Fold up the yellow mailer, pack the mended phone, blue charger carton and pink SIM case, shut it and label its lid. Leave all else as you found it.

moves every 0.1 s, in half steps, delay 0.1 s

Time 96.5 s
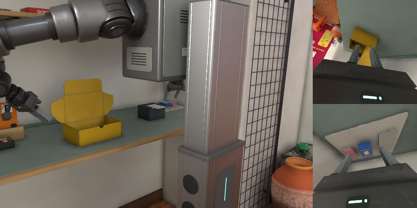C512 R521585694470588536424500436083e584502628 L391572509551570550420516558030e376502418

R471516534500498500500
R463526541500496500500
R465536537
R476538526
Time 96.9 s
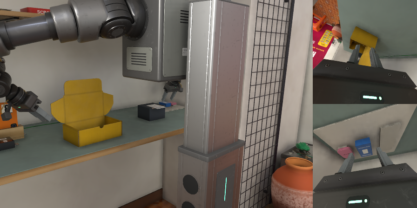C512 R515589701469588535425500434060e574504630 L391572509551570550420516558030e376502418

R490536513
R497528505
R498518503
R499508502
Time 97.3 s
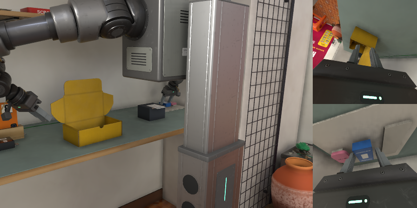C512 R513596703469588535425500434059e563509630 L391572509551570550420516558030e376502418

hold
R500500500
hold
R500500500500498500497
hold
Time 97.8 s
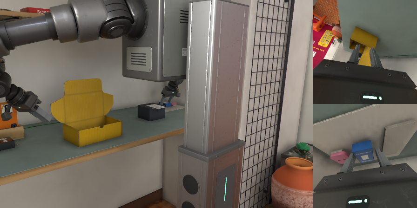C512 R513597704469588535425500434059e562509630 L391572509551570550420516558030e376502418

R500500500500500500497
hold
R500498500500500500497
hold
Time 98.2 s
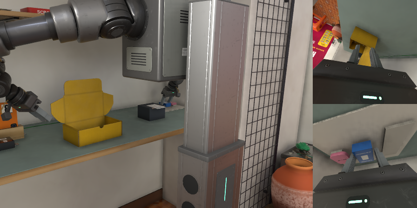C512 R513597704469588535425500434054e562509630 L391572509551570550420516558030e376502418

R500500500500500500497
hold
R500500500500500500497
hold
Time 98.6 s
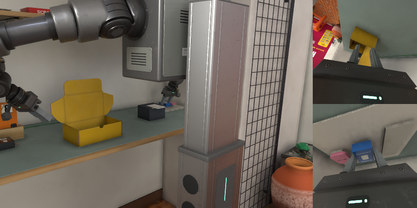C512 R513597704469588535425500434048e562509630 L391572509551570550420516558030e376502418

R500500500500500500497
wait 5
R500496500
R500480500
R502462497
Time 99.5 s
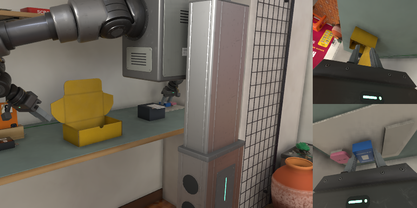C512 R513597704469588535425500434045e562509630 L391572509551570550420516558030e376502418

R503444483500494500500
R505436464500488500500
R507440435500480500500
R508448413499472502500e591460490
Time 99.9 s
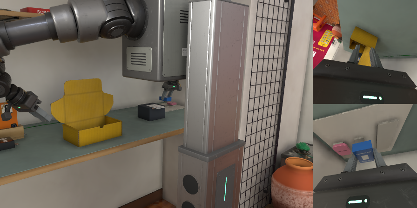C512 R513585698467588534429501429045e571503631 L391572509551570550420516558030e376502418

R506456400499468502500
R500458394500466500500
R487468394498464499500
R476476392497464501500
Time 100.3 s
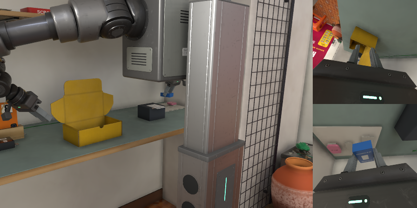C512 R514575677460588526447501415045e589496628 L391572509551570550420516558030e376502418

R465486392497466501500
R458494396500466500500
R454498395500466500500
R452498394497466501500e483504506
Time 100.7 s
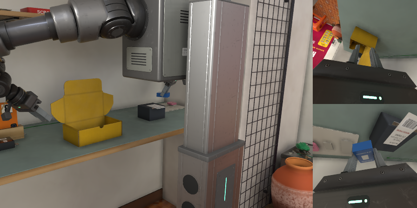C512 R507573655455588515470501405045e594494626 L391572509551570550420516558030e376502418

R453498397497468501500e476500509
R453498397500468500500
R453496397500468500500
R452498399498468499500
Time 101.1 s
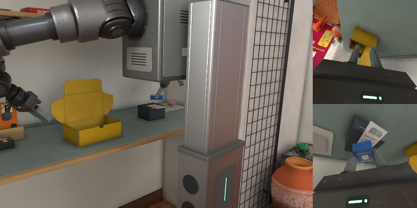C512 R497572633453588504494501400045e590495628 L391572509551570550420516558030e376502418

R450500398498468499500
R448500401499468502500
R445500402499468502500
R442500405500468500500e415516511
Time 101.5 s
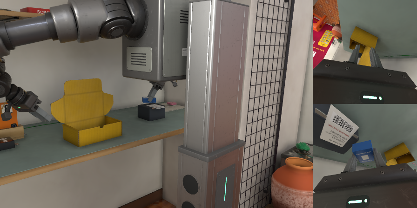C512 R486572611453588492517500401045e579499630 L391572509551570550420516558030e376502418

R440502408500470500500e405512508
R435504408500470500500 L500500500
R433506411500470500500
R434508414498470499500
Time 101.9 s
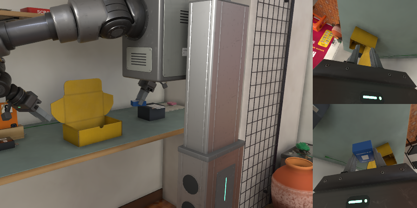C512 R472573591457588482539501408045e559503632 L391572509551570550420516558030e376502418

R433508416498472499500
R431506415500472500500
R429508418502474501500
R427510422500478500500e398508465
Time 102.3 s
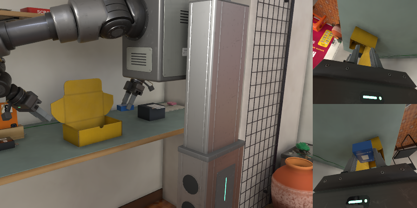C512 R458575573462588473558500418045e536507628 L391572509551570550420516558030e376502418

R425512425500482500500
R426512432500486500500
R434512442499492502500
R443512451499494502500
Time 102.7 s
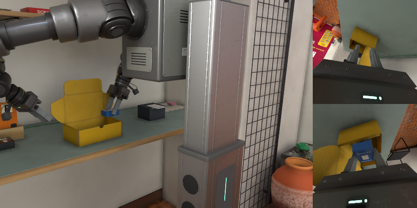C512 R442578557466589468568500426045e515510619 L391572509551570550420516558030e376502418

R456510464
R468506475500498500500
R484502488
R495500497
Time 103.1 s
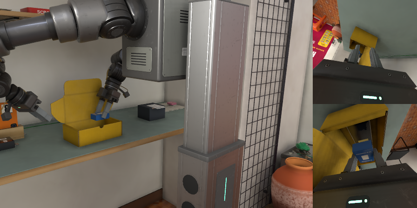C512 R433580550467588467569500428045e504512611 L391572509551570550420516558030e376502418

hold
hold
hold
R501522498
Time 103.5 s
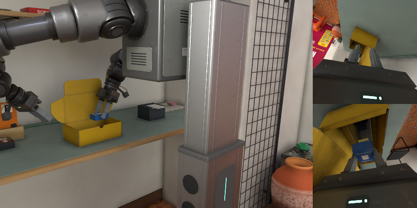C512 R433580550466588467569500428045e503512611 L391572509551570550420516558030e376502418

R500546500
R500560500
R502560501e506530490
R502552501
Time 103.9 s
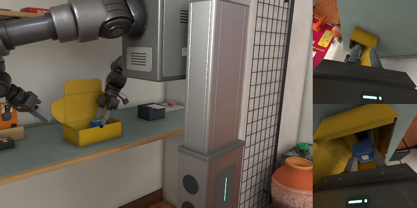C512 R432589550466588467569500428045e504517609 L391572509551570550420516558030e376502418

R500540500
R500526500
R502518501
R502508501
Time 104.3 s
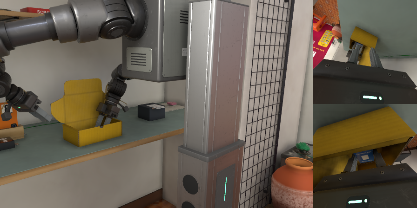C512 R433597550466588467569500428045e505522607 L391572509551570550420516558030e376502418

hold
hold
R500502500500500500512
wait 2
R500502500
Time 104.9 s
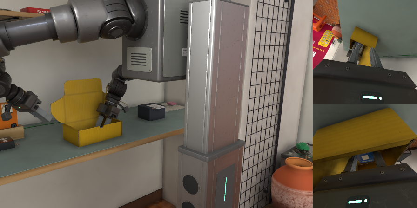C512 R433598550466588467569500428050e505522607 L391572509551570550420516558030e376502418

hold
hold
R505486503
R509462508
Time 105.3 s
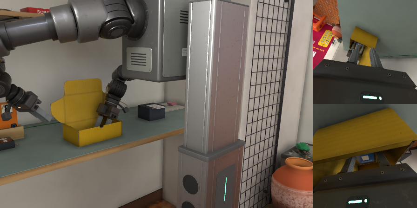C512 R433598550466588467569500428057e505522607 L391572509551570550420516558030e376502418

R514436515
R519416520
R533418530500502500500
R553434544500508500500e548456548
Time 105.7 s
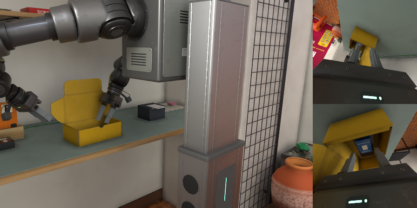C512 R436583554466588467569500428057e508516612 L391572509551570550420516558030e376502418

R570458558502514501500e571466552
R579474568502518501500
R581486572500522500500
R580488573500524500500
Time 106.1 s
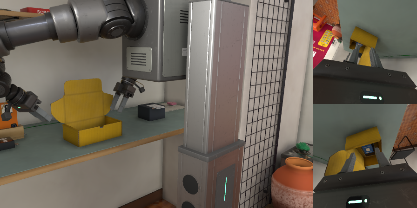C512 R451575567462588473560502420057e522508623 L391572509551570550420516558030e376502418

R579490575502526501500
R577490579502530501500
R571492582503534502500
R563496580503536502500e594482510
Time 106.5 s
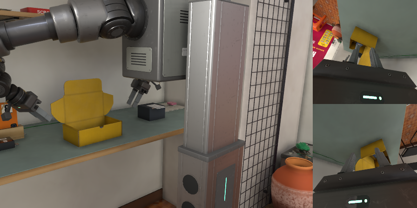C512 R468572583456588483542503409057e546506630 L391572509551570550420516558030e376502418

R558498579503538502500e589482505
R556498580503538502500e587482501
R560500585502538501500
R561502590502536501500
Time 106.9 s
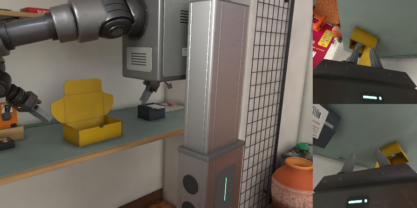C512 R481572601452588498515506401057e566502631 L391572509551570550420516558030e376502418

R564504594503534502500
R563506596503532502500
R563508596503530502500
R561510595503528502500
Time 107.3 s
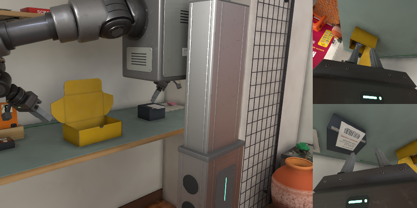C512 R494573621452587511490507401057e585499628 L391572509551570550420516558030e376502418

R560512592502528501500
R561512595502526501500
R561510595502526501500e541482484
R561510595503526502500e533482487
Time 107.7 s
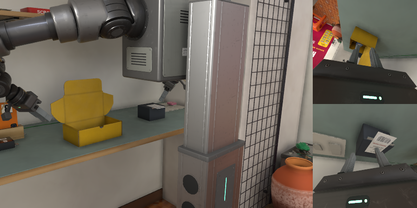C512 R507576642454586522471509405057e597497624 L391572509551570550420516558030e376502418

R561512595503526502500
R563512596503526502500
R562512597502528501500
R556514599502528501500
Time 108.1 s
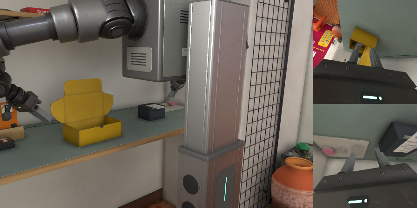C512 R521578662459585532453510412057e603494621 L391572509551570550420516558030e376502418

R546516600503526502500
R539520601503524502500
R530524605502524501500
R519524603502522501500
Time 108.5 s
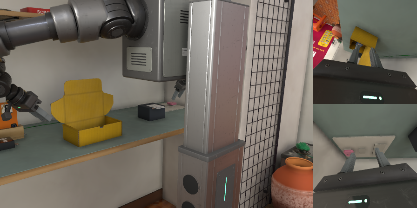C512 R531582684464584540437510423057e602496622 L391572509551570550420516558030e376502418

R512524596502518501500e439522523
R507522585503516499500
R502518570503514499500
R499514550502510501500
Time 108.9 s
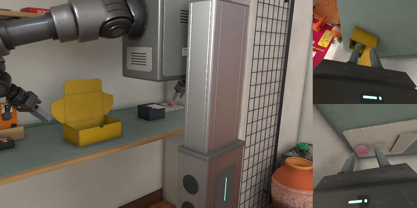C512 R533587704469584545427510432057e590501626 L391572509551570550420516558030e376502418

R498508531502506501500
hold
R499500502
hold
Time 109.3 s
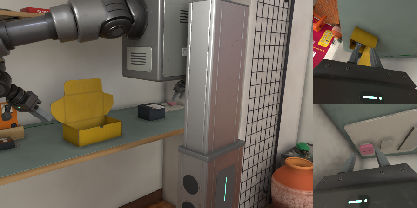C512 R533589709471583547425510435057e582504628 L391572509551570550420516558030e376502418

hold
R483510518500500500507
R469520535
R464530539
